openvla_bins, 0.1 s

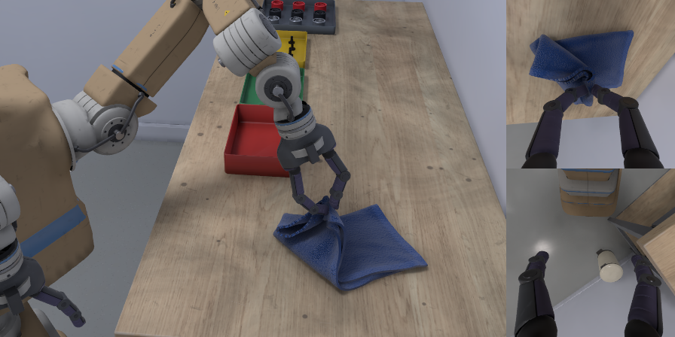R -300 235 766, 0 81 58, 78 -36 51, 126, tips 0 -74 146, 0 74 147. L 125 59 955, 38 80 47, 89 -45 6, 1, tips 0 7 145, 0 -10 146. Camera 1603, 0 -81 -58

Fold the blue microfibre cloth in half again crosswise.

128 128 128 128 128 128 255 128 128 128 128 128 128 136 128 133 129 140 132 0 128 128 128 128 128 128
